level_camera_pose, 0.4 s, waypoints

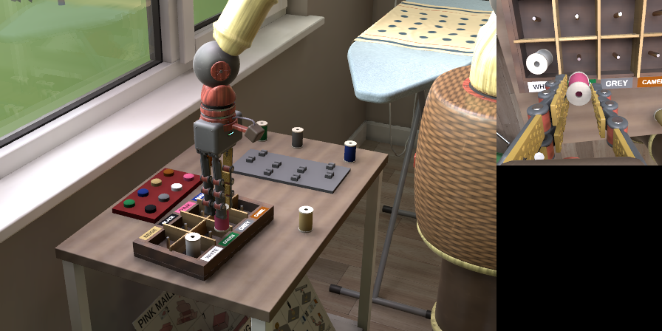R -57 687 1233, 1 100 0, 52 0 86, 27. Camera 1541, 0 44 90, 100 1 0
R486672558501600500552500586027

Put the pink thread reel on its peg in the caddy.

R477672578500600500552500586020
